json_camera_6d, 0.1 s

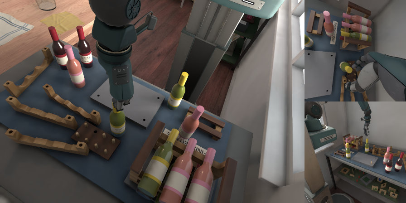R -98 -36 455, -39 4 92, 22 98 4, 47, tips 15 15 124, 23 78 125, 6 78 125. Base. Camera 1427, 13 -58 -81
{"arm": {"position": [-0.098, -0.036, 0.455], "rotation": [0.896, -0.216, 0.388, 0.216, 0.975, 0.044], "gripper": 0.047, "thumb": [0.015, 0.015, 0.124], "index": [0.023, 0.078, 0.125], "middle": [0.006, 0.078, 0.125]}, "base": [0.000, 0.000, 0.000]}

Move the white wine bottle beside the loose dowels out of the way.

{"arm": {"position": [-0.098, -0.017, 0.469], "rotation": [0.849, -0.341, 0.403, 0.320, 0.940, 0.122], "gripper": 0.048, "thumb": [0.015, 0.016, 0.124], "index": [0.023, 0.077, 0.126], "middle": [0.006, 0.077, 0.125]}, "base": [0.000, 0.000, 0.000]}
